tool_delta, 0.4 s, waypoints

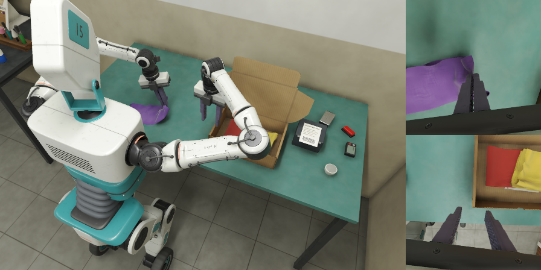R 37 844 768, 0 100 0, 87 0 -49, 52. L -177 948 966, 22 98 -2, 97 -22 -8, 3. Base. Camera 1018, 0 77 63, 100 -1 0

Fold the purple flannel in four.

R500500500500500500500 L498477477485499502497 B500500500
